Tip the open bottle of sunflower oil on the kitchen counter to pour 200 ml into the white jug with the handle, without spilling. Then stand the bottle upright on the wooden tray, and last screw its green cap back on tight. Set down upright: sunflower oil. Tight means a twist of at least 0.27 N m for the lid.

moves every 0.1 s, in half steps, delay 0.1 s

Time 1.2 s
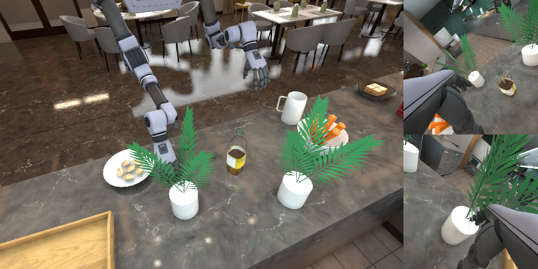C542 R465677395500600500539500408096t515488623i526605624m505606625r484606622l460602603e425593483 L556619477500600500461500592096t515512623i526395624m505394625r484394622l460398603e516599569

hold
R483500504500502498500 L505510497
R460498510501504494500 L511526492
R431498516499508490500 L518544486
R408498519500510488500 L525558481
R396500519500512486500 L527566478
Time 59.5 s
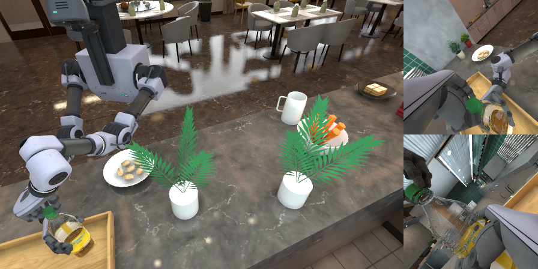C542 R384686332600504493494495400072t516503624i525592625m505588626r485589622l462594607e339666438 L379649332501600500599499511028t514479625i522435625m505437625r488457556l472460551e415634403

L502500502500536500500
hold
hold
Lt506460485i498520492m500520490r500500499
Lt504469491i499515495m500515493
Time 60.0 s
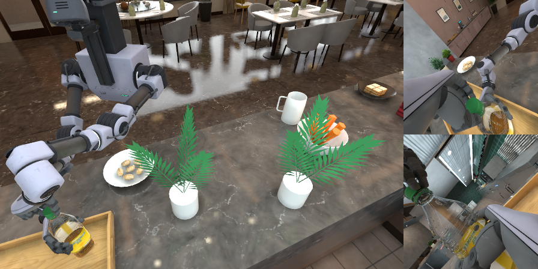C542 R384686332600504493494495400072t516503624i525592625m505588626r485589622l462594607e339666438 L380649333500600500598500483028t514479625i522435625m505436625r488457556l472460551e417621401

Rt503543494l500497501 Lt501489498i500505499m500505498r500499500
Lt500501500i500499500m500499500r500500501
Rl500498501
Rl499500500 L500502500500494500500i500499500
L500500498500470500500t500500499m500499500
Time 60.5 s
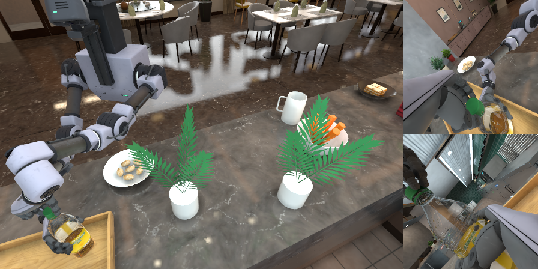C542 R384686332600504494494495400072t516503624i525592625m505588626r485589622l462594607e339666438 L380649333500600500599500483032t514481625i522433625m505435625r488457556l472460551e417621401

Rl500497501 L500500498500446500500t500502500i500497500m500497500
L500502500500432500500t501504500i501493500m500492500r500501502l500501502
L500502498500420500500i501491500m500491500r500502506l501502505
R500498500l500496501 L501500496500412500500t501500500i500495500m500494500r500502507l501502506
L501500496500410500500l500501505
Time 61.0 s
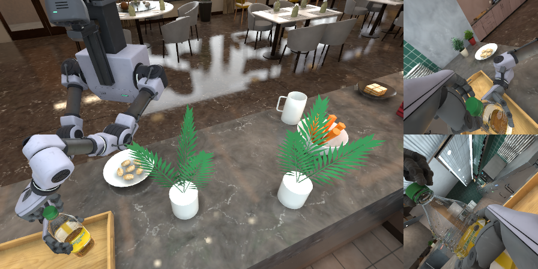C542 R384686332600504494494495400072t517502624i525592625m505588626r485589622l462593607e339666438 L380649333500600500597500525041t514484625i523428625m505429625r488458558l472461552e414641406

L500500498500410500500t500498500r500501503l500500504
L500500498500410498500r500501502
L500500498500420498500t500499500
L498498498498454498500r500500501
hold
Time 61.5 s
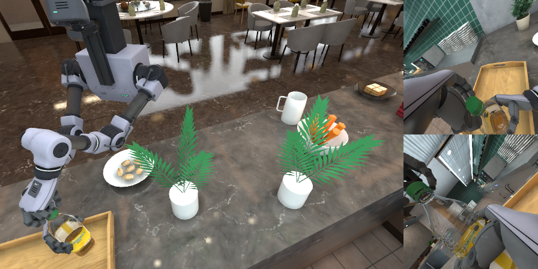C542 R384686332600504494494495400072t518502624i525592625m505588626r485589622l462592608e339666438 L380649332499600501544500590043t515483624i523424626m505425625r489460565l473462559e401649416

L500500498
Rt499543494l500496501
Lt500497500i500503500m500503500
Lt500495500i499505500m500505500
Lt500495500i499505500m500505500
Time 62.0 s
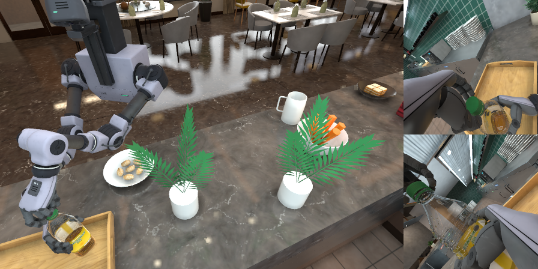C542 R384686332600504494494495400073t518502624i525592625m505588626r485589622l462592608e339666438 L380649332500600500532500595041t515482625i523425626m505425625r489460566l473462559e400649417

Lt500495500i499506500m500505500
Lt500501500i499506500m500505500
L500500498500502500500t500501500i500501500m500505500
Lm500505500
Lt501496499i500504499m500501499
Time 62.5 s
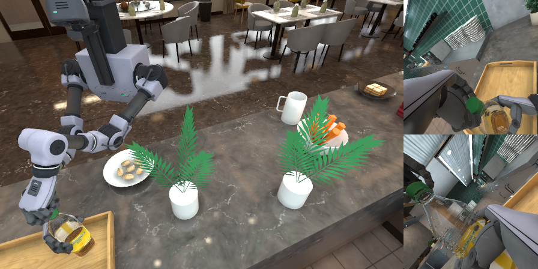C542 R384686332600504494494495400072t518502624i525591625m505588626r485589622l462592608e339666438 L380649332500600500533500594032t515480625i522431626m505433626r489460566l473462559e400649417

Lt502480495i499512497m500507496r500500498l500500499
L500500500500502500500t503470491i499516496m500512495r500500497l500500497
Rt498543494 L500500500500510500500t502471491m500512495r500500497
L500500500500530500500t502471491i499516495m500513495r500500497l500500498
L500500500500552500500t502471491i499517495r500500497l500500498
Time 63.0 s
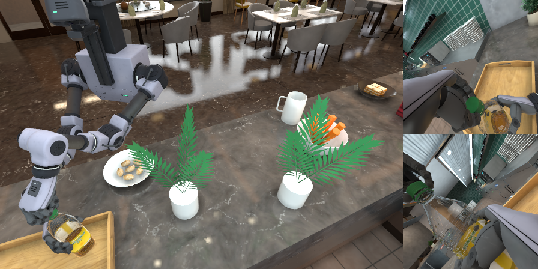C542 R384686332600504494494495400072t518502624i525591625m505588626r485589622l462592608e339666438 L380649332500600500536500593028t515477624i522433626m505435625r489460563l473462557e400649416

L500500502500570500500t503468489i499518494m500514494r500500497l500500498
L498500502502580500500t504464486i498520493m500516493r500499497l500500498
L498498502502584500500t504461484i498521492m500517492r500499497l500499498
L500498502500584502500l500499498
L500500502500584502500t505462485r500499498l500499498
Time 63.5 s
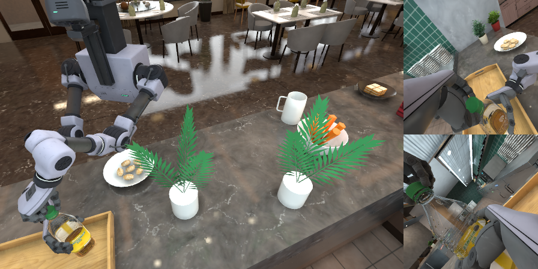C542 R384686332600503493494495400073t517502624i525591625m505588626r485589622l462592608e339666438 L380649332501600500585499552028t514477624i522433625m505435625r488459558l473462554e411644409

L500500502502580500500i498521493l500499498
L502498502502572500500
L502498502500556502500r500499499l500499499
L502498500500530502500
Rm500480496l500497501 L500498500500508500500
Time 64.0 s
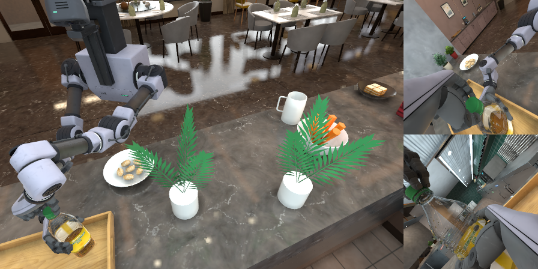C542 R384686332600504493494494400073t516502624i525591625m505588626r485589622l462593608e339666438 L380649333500600500599500485028t514477624i522433625m505435625r488458556l472460551e417624401

hold
hold
hold
hold
hold
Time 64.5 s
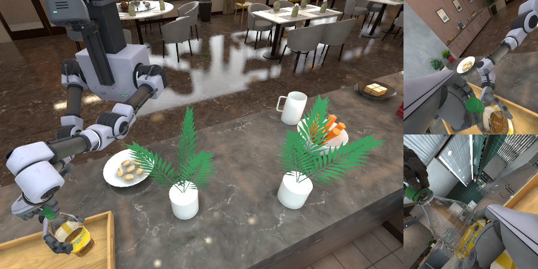C542 R384686332600504493494494400073t516502624i525591625m505588626r485589622l462593607e339666438 L380649333500600500598500482028t514477624i522433625m505435625r488457556l472460551e417621401

hold
Lt504474492i499514496m500511496
Lt501494499i500503499m500503499
Lt500501500i500499500m500499500
L500498498500494500500
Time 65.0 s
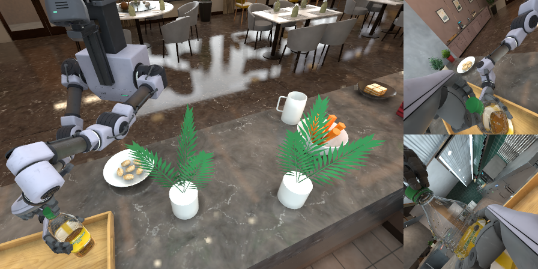C542 R384686332600504494494494400072t516502624i525591625m505588626r485589622l462593607e339666438 L380649333500600500598500482028t514477624i522433626m505435625r488457556l472460551e417621401

L498498498500472500500m500499500
L500498498500448500500t500500499i500499500
L500500500500436500500t500503500i500497500m500497500
L500502498500422500500t501505500i501493500m500492500r500501504l500501503
L501502496500412500500r500501505l500501504
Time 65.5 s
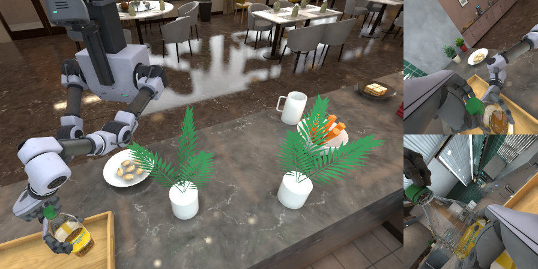C542 R384686332600504494494495400072t516502624i525591625m505588626r485589622l462593607e339666438 L380649332500600500600500509033t514480624i522431626m505432625r488457556l472460551e415636404

L500500498500408500500t501501500i500497500r500501506l500501504
L500500498500406498500t501499500m500499500r500501505l500501505
Rt501543494l500497501 L501500496500408498500r500501505
L501500496500416498500t500499500l500501503
L500500498500452498500
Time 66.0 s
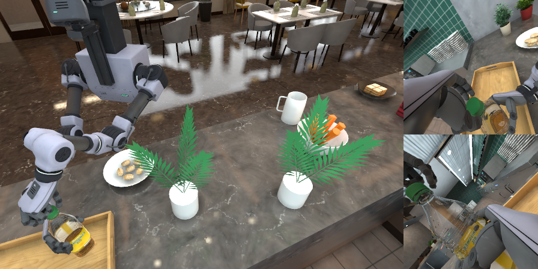C542 R384686332600504494494495400072t516502624i525591625m505588626r485589622l462593607e339666438 L380649332499600500552500586043t515483624i523424626m505425625r489459564l473462558e404649414

hold
Ll500500501
hold
hold
hold
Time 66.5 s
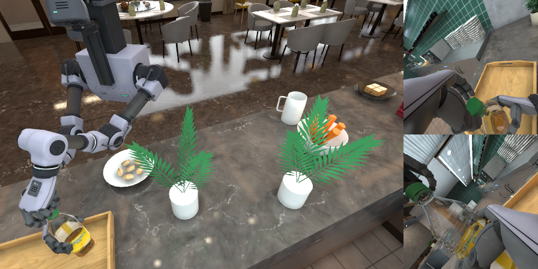C542 R384686332600504494494495400072t516502624i525591625m505588626r485589622l462593607e339666438 L380649332500600500532500595043t515482624i523425626m505425625r489460566l473462560e400649416

Rt502543494l499497501
L500502500
Rl499497501
Rl499497501
Rl499497501
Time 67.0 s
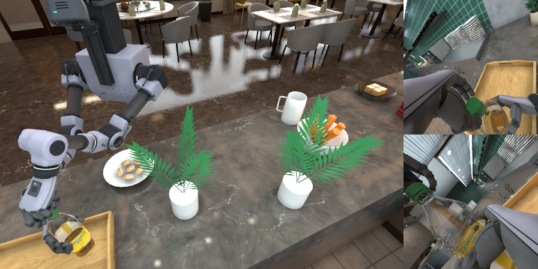C542 R384686332600504494494495400072t516502624i525591625m505588626r485589622l462593607e339666438 L380649332500600500533500595043t515482624i523425626m505425625r489460566l473462560e400649417

Rl499497501 Li500502500
Rl499497501 Lt500496500i500505500m500504500
Rl499497501 Lt500495500i499506500m500505500
Rl499497501 Li499506500m500505500
Rl499497501 Lt500501500i499506500m500505500
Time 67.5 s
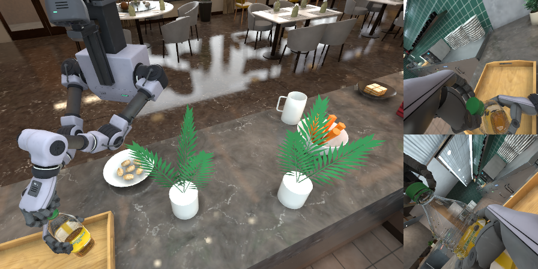C542 R384686332600504494494495400072t517502624i525591625m505588626r485589622l462593608e339666438 L380649332500600500533500595036t515480624i523429626m505428625r489460566l473462560e400649417

Rt501543494l499497501 Lm500505500
Rl499497501 L500500498500502500500i500501499m500505500
Rl499497501 Lm500505500
Rl499497501 Lm500505500
Rl499497501 Lt500498500i500501500m500501500
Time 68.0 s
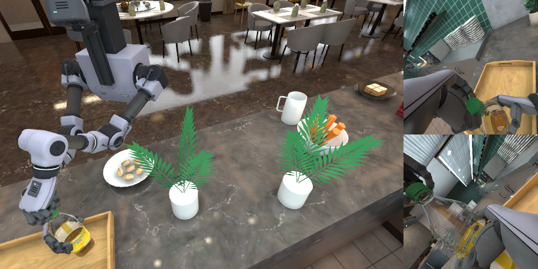C542 R384686332600504494494495400072t517502624i525591625m505588626r485589622l462593608e339666438 L380649332500600500533500594033t515482624i522432625m505435625r489460566l473462560e400649416

Rl499497501 L500500500500502500500t501483497i499508498m500506497r500500499l500500498
Rl499497501 L500500500500510500500t502470492i499514496m500512494r500500497
Rl499497501 L500500500500524500500t503465488i499517494m500516492l500500497
Rl499497501 L498498500500536500500t502473492i499514496m500512494r500500497
Rl499497501 L498498500500544500500t502472492i499515496m500513494r500500497l500500498
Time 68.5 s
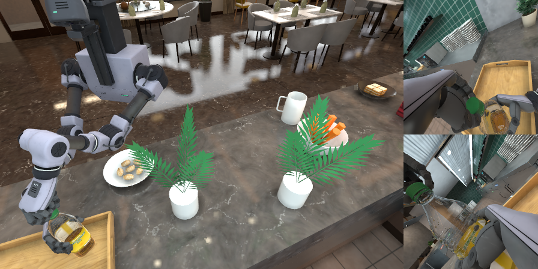C542 R384686332600504494494495400073t517502624i525591625m505588626r485589622l462593608e339666438 L380649332500600500539500592028t515478624i522434625m505437625r489459564l473462558e402649415

Rl499497501 L500498500500550502500l500500498
Rl499497501 L500498502500550502500r500500497l500500498
Rl499498501 L500500502500550500500t503468489i499517494m500515493l500500498
Rl499498501 L500500500500548500500t504464487i499519493m500517492r500499497l500499498
Rl499498501 L500498500500548502500t503466488i499517494m500516493l500499498
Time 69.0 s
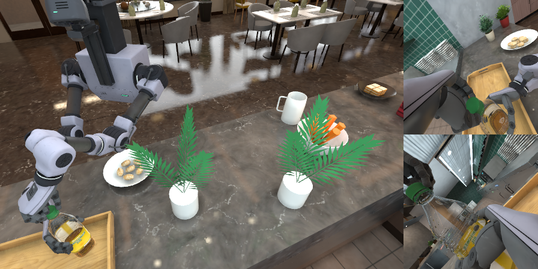C542 R384686332600504493494495400073t516502624i525591625m505588626r485589622l462593608e339666438 L380649332500600500574500567028t515478624i522434625m505437625r489459559l473462554e409646410

Rl499498501 L500498500500548502500t502472491i499514495m500513494r500499498l500499498
Rl499498500 L500500500500550500500t503468489i499516494m500515493r500499499
Rl499498501 L500500502500550500500t503470491i499515495m500514494r500499499l500499499
Rl499497501 L500498502500550500500t503468489i499517495m500515493r500499499l500499499
Rl499497501 L500498502500548500500t503465487i499518494m500517492
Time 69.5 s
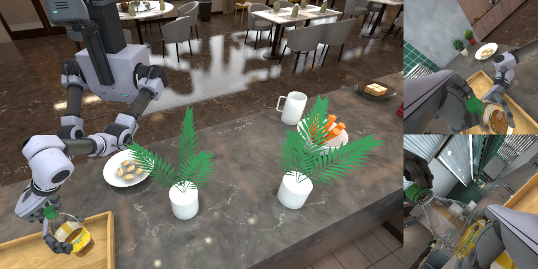C542 R384686332600504493494495400072t516502624i525591625m505588626r485589622l462594607e339666438 L380650332500600500597500526028t515478624i522434625m505437625r488458556l472461552e415638405

Rl499498501 L500500500500544500500t504463486i498519493
Rl499497501 L500500500500538500500
Rl499498501 L502498500500526500500t503467488i499518494m500516492
Rl499499500 Lt502474492i499514496m500512495
Rl498499500 L500500500500502500500
